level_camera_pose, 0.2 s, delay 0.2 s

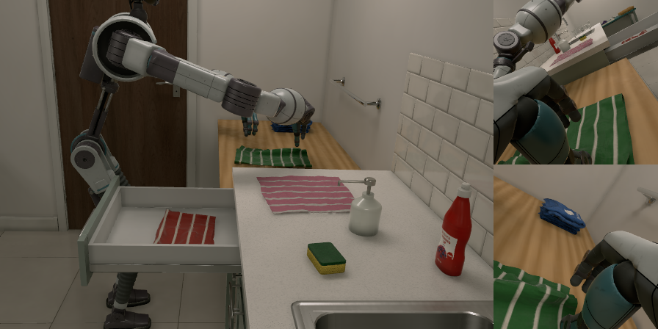R 273 599 2102, 4 96 28, 25 -28 93, 47, tips 21 24 154, 30 92 155, 6 92 154. L 38 602 2195, 3 92 -38, -30 38 88, 48, tips 21 -24 153, 29 -92 155, 6 -93 155. Base. Camera 1503, 2 33 94, 100 -5 0
R568650776504596528525472593047t500500500i500500500m500500500 L509650799503592462470538588048t500500500i500500500m500500500 B500500500

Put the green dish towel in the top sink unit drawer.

R564649768503597522549479585048m500501501 L515650800504596471449527582048t500499500
